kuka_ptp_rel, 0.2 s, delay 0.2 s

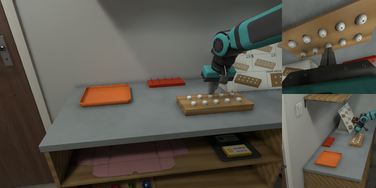R joints 12 -11 124 -6 47 16, 575 -126 849, 31 -14 -94, 41 91 0, 1. Camera 107 411 1155, 82 -37 -43, -42 -91 -3

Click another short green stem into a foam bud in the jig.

PTP_REL {A1 -0.06, A2 0.04, A3 0.03, A4 -0.03, A5 -0.07, A6 0.08}
GRIP(0.3)
